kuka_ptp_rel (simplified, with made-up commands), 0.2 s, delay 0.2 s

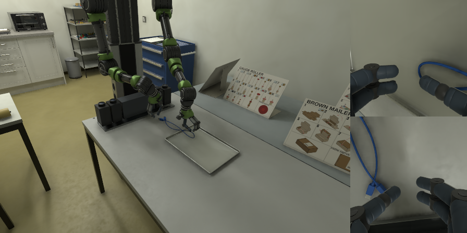R joints -18 2 91 39 -83 102, 452 -29 811, -1 0 -100, 7 -100 0, 22, tips 0 -20 145, 12 19 147, -12 18 147. L joints -13 35 36 3 -78 23, 686 103 773, 53 10 -84, -83 -15 -54, 26, tips 0 22 130, 12 -21 131, -12 -21 131. Torso joints 689. Base. Camera 1477 -537 1479, -72 46 -51, 53 85 3

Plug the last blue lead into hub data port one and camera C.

R: PTP_REL {A1 0.00, A2 0.05, A3 -0.07, A4 0.00, A5 0.01, A6 0.00}
L: PTP_REL {A1 1.51, A2 -8.51, A3 15.57, A4 5.25, A5 -2.80, A6 9.41}
L: GRIP(26.6)
